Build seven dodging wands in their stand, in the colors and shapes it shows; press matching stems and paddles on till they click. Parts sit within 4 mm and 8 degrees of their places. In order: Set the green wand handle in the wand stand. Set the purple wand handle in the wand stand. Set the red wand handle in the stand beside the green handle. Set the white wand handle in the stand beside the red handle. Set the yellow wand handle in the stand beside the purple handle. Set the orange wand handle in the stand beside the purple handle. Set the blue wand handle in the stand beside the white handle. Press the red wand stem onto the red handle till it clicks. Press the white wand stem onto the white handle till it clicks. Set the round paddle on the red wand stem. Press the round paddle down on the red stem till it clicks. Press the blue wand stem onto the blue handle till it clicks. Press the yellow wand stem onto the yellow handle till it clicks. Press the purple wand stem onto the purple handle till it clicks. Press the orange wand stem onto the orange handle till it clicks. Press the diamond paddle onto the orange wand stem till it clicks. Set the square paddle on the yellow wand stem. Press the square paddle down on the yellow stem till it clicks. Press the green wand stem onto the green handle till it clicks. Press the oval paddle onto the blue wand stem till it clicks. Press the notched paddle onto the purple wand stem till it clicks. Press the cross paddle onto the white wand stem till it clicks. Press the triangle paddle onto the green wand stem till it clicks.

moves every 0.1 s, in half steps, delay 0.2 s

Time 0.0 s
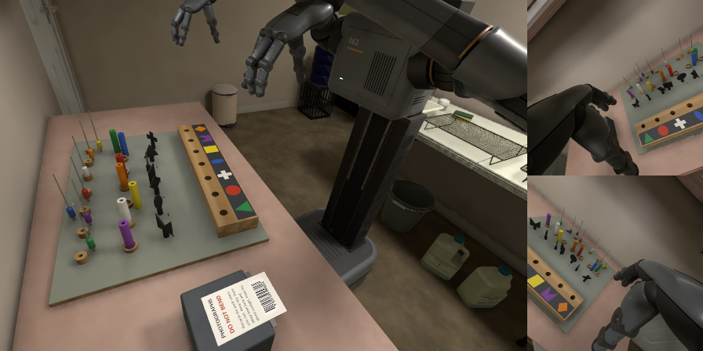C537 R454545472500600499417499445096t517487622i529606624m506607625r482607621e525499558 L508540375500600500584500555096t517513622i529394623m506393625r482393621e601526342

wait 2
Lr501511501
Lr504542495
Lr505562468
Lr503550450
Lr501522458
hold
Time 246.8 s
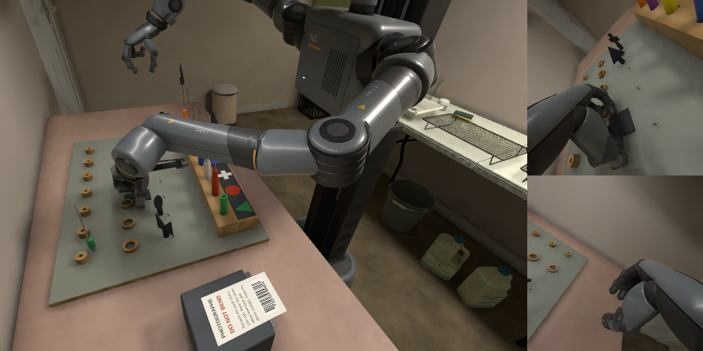C537 R407572477500600499405500468035t517521623i526572625m506573625r487540566e491513550 L429621376488599494558502418021t518480607i526429609m506456572r487460564e532555340

Lm500500497r500500497
L501502498t500497499m500500497r500499498
hold
Lm500499498r500499499
hold
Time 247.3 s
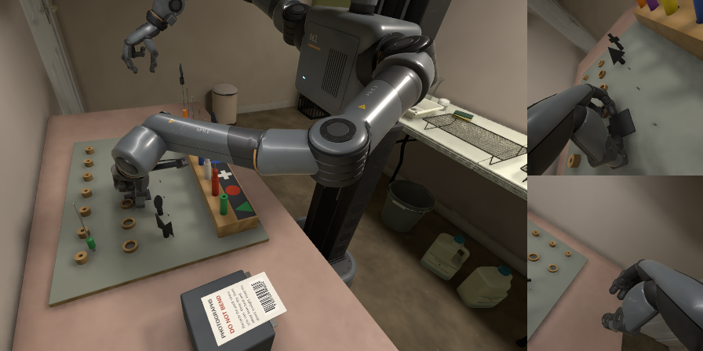C537 R408572477500600499405500468035t517521623i526572625m506573625r487540566e491513550 L429620376488599494558502418020t517479608i526430609m506456567r487459560e532555340

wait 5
L500498500
L501494503
L506490507502500496500
L513490510503500493500
L518490514506500492500
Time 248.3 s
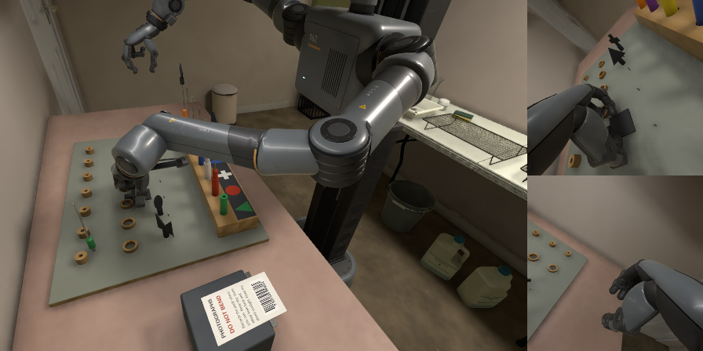C537 R407572477500600499405500468035t517521623i526572625m506573625r487540566e491513550 L429620376488599494558502418020t517479608i526430609m506455565r487459559e532555340

L520494515507500490500
L518496514506500487500
L514498513506500487500
L508498508
hold
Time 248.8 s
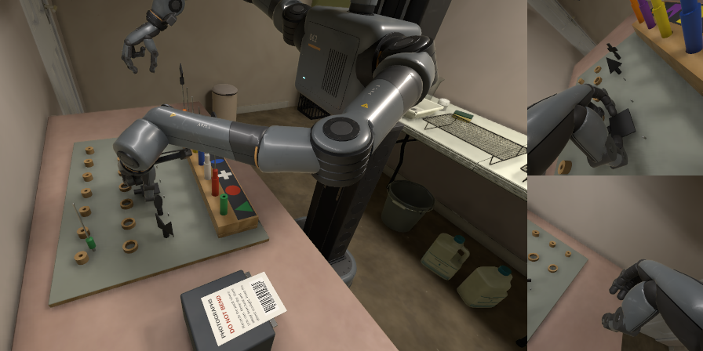C537 R407572477500600499405500468035t517521623i526572625m506573625r487540566e491513550 L434618380498600499558500419020t517479608i526430609m506455565r487459559e532554339

hold
hold
L500490500507498490500
L498478499511496481500
L498468499516496474500
L499462502518494469500
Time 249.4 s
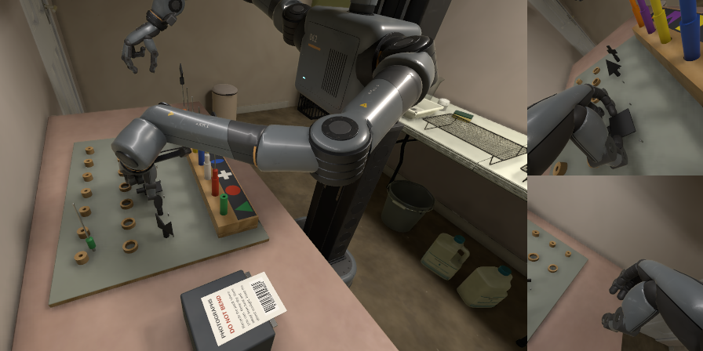C537 R408572477500600499405500468035t517521623i526572625m506573625r487540566e491513550 L435617381503600502559500419020t517479608i526430609m506455565r487459559e531553340

L499458502520494469500
L499462502519494471500
L500478500511496481500
L500492500503498493500
hold
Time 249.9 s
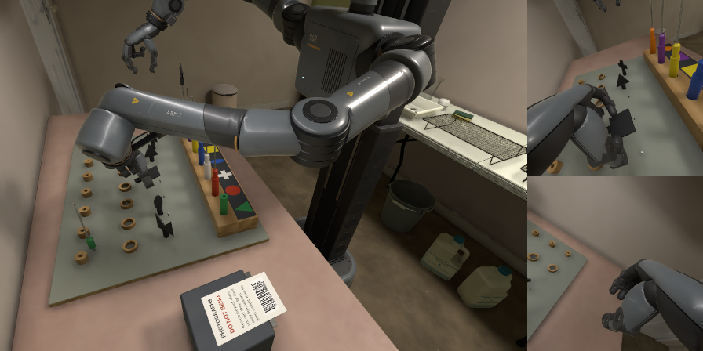C537 R407572477500600499405500468035t517521623i526572625m506573625r487540566e491513550 L436607382528594519562497422020t517479608i526430609m506455565r487459559e523550347

hold
hold
hold
hold
L498502499
hold
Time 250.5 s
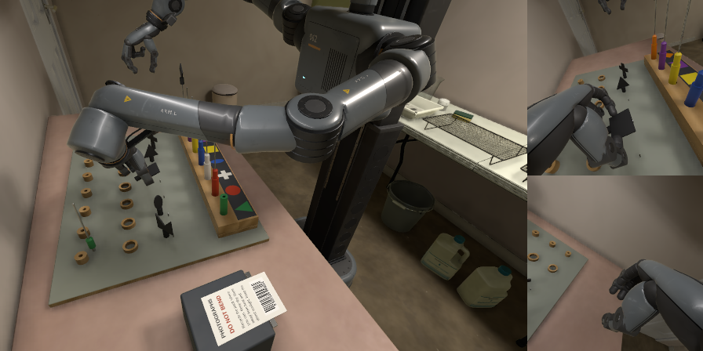C537 R407572477500600499405500468035t517521623i526572625m506573625r487540566e491513550 L436606382531593520563496422020t517479608i526430609m506455565r487459559e522550348

hold
hold
L500472500506498492500
L500444500512496481500
L499424502518496473500
L502416505520494469500
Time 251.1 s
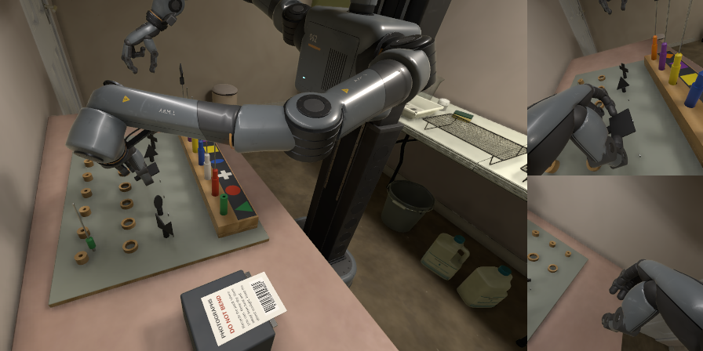C537 R407572477500600499405500468035t517521623i526572625m506573625r487540566e491513550 L436605381533592522563496423020t517479608i526430609m506455565r487459559e521549349

L504412511521494467500
L509414515522494468500
L515416522522494468500e483464525
L519418528522494468500e495472507
L523424538522492468500
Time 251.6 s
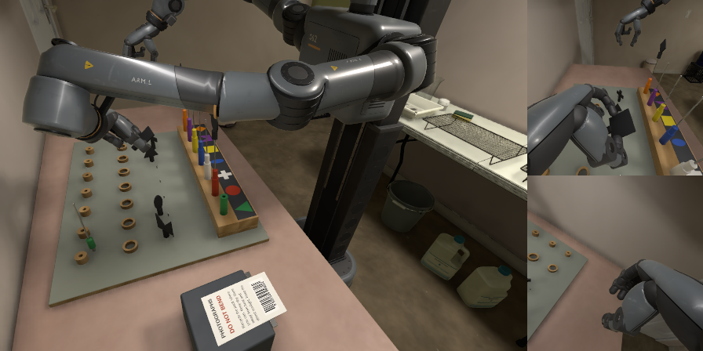C537 R407572477500600499405500468035t517521623i526572625m506573625r487540566e491513550 L437582384554574540566492425020t517479608i526430609m506455565r487459559e512540358

L530434548522492468500
L537446555522494468500
L542460564522494468500
L544476569524492469500e535536459
L547488573524492469500e535544465
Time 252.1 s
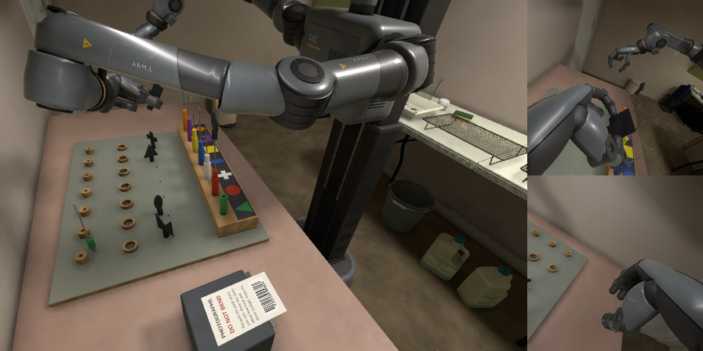C537 R407572477500600499405500468035t517521623i526572625m506573625r487540566e491513550 L445561396569545556567488427020t517479608i526430609m506455565r487459559e516539353

L544502569524492469500e535568480
L539510560523492471500e534582493
L530514546519494476500e529568499
L523512534514496482500e521548502
L513506521508498491500e512526503
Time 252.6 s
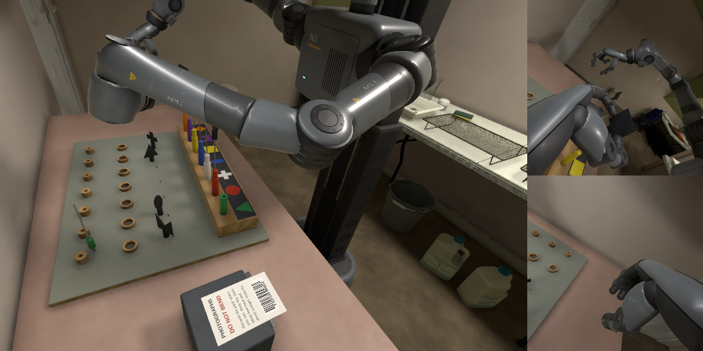C537 R407572477500600499405500468035t517521623i526572625m506573625r487540566e491513550 L457558415573511567568484429020t517479608i526430609m506455565r487459559e525553345

hold
hold
hold
L497516501
L497526503
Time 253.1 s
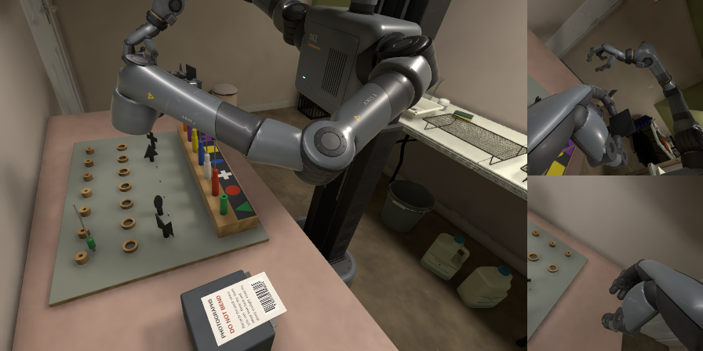C537 R407572477500600499405500468035t517521623i526572625m506573625r487540566e491513550 L460559420573500569568483429020t517479608i526430609m506455565r487459559e528560346

L497520501
hold
hold
hold
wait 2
L500498500
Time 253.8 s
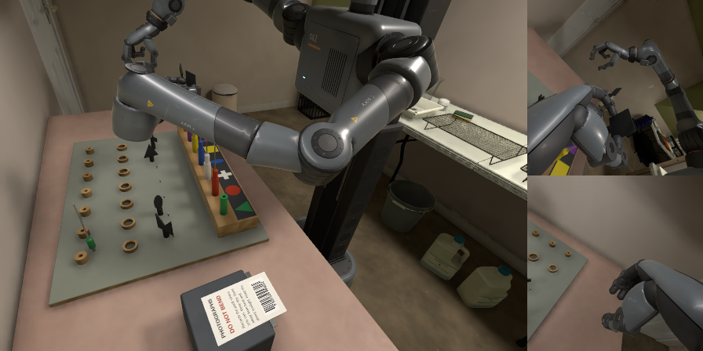C537 R407572477500600499405500468035t517521623i526572625m506573625r487540566e491513550 L459562420573500569568483429020t517479608i526430609m506455565r487459559e528561347

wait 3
L502500501
L502502501
L502506501
L500508500
L500510500
L500512500
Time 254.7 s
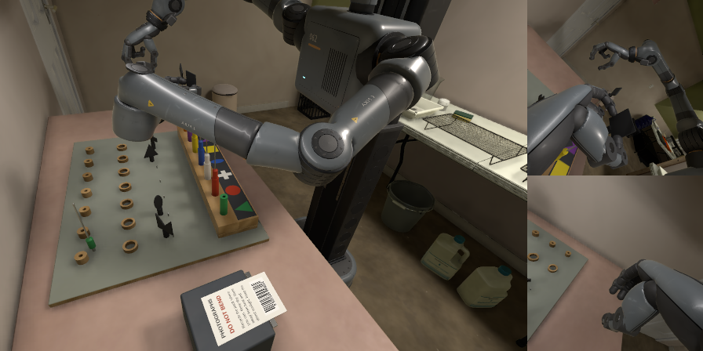C537 R407572477500600499405500468035t517521623i526572625m506573625r487540566e491513550 L459563420573501569568483429020t517479608i526430609m506455565r487459559e528562347

L500512500
L500508500
L500504500
hold
hold
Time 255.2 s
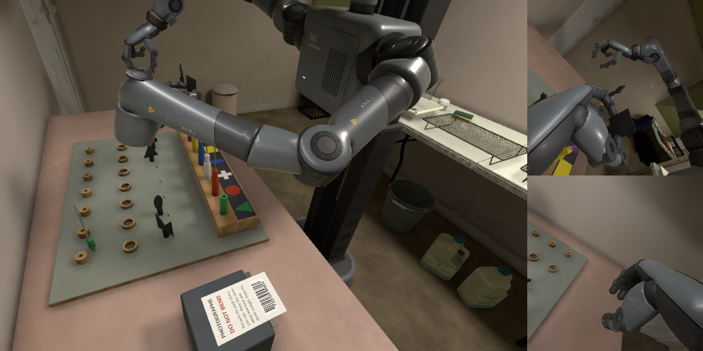C537 R407572477500600499405500468035t517521623i526572625m506573625r487540566e491513550 L459566420573501569568483429020t517479608i526430609m506455565r487459559e528563348

Lr500499499
Lt500499500i500502500
Lt500501500i500499500r500501500
Lr500501501
Lt500502500i500498500
Lt500506500i500494500m500501504r500500503
Lm500500505r500501505
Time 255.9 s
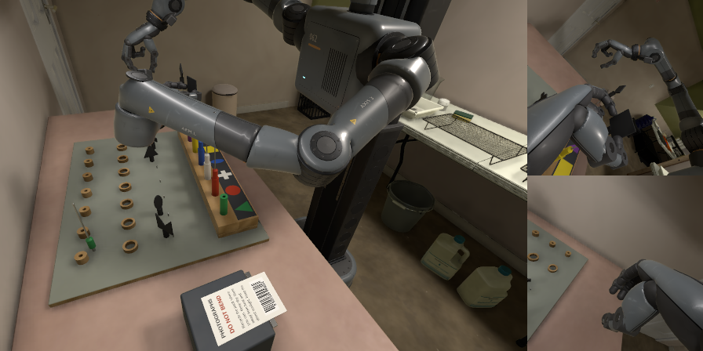C537 R407572477500600499405500468035t517521623i526572625m506573625r487540566e491513550 L459566420573500569568483429021t517480608i526429609m506455565r487459558e528563348

Li500496500m500500506r500501505
Lm500500505r500501504
Li500499500m500501504r500500503
Rt500503500i500497500m500497500 L497500497t501500500
Rt500505500i500495500m500495500 L480500481
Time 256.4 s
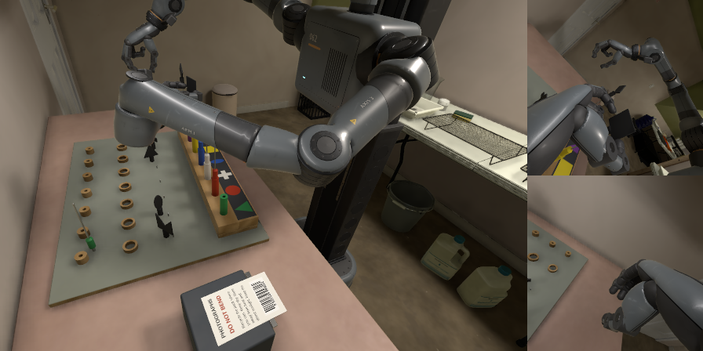C537 R407572477500600499405500468035t517521623i526572625m506573625r487540566e491513550 L459566420573501569568483429029t517485608i527423609m506456572r487460564e528563348

Rt500505500m500495500 L465500461499498502500r500500501
Rt500504499m500498499 L471500442492492509500
Rt501514497i499493499m500494498r500501498 L486500426483488519500
Rt500501500i500499500m500499500r500501500 L504498419479484524500e538476447
R503492497t501508498i500495499m500495499r500500499 L515498419477482523500
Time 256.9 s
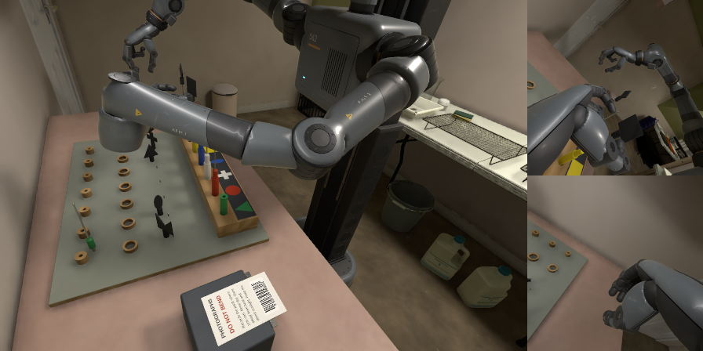C537 R407572477500600499405500468025t517526623i525568625m506568624r487540566e491513550 L454566413571504571570483431029t518485608i527423609m506457574r487460567e526560349

R505472498500496500500t499494501i500503500m500502501r500500501 L521500422475482522500
R507450494499492502500t499495501 L520500424475484522500
R515438485499492502500t499494502i500503501r500500501 L522502424473484521500
R525432472500490500500 L524500425474484519500
R534432460500488500500 L525500426475484518500e562472462
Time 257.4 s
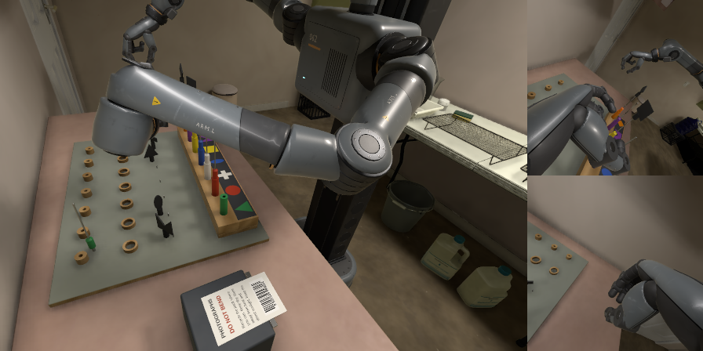C537 R408566476500600499406499465019t517530623i525566624m506566624r487541566e492512550 L456567391555534576583486447029t518485608i527423609m506457574r487460567e539555334

R540438452499488502500 L525502426473484517500e565468465
R547448446499488502500 L525502426471484516500e567470470
R551456442500488500500 L525500428471484516500e565472476
R556466437500488500500 L525502428470482515500e563468479
R559474434499488502500 L525502426468482513500e564468484
